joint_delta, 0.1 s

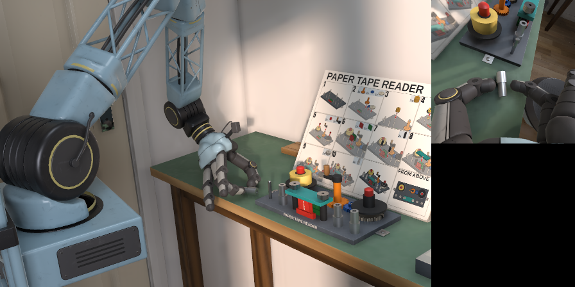R joints -23 50 24 110 -65 72 -115, 579 224 14, 24 -68 -69, -90 -43 11, 27, tips 0 -26 158, 30 125 157, 0 24 160, -30 124 157. Torso joints 459. Base. Camera -125 -1006 621, 43 85 -32, 87 -48 -9

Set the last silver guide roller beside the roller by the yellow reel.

R502500501501498495495500t500500500i500500500m500500500r500500500 B500500500
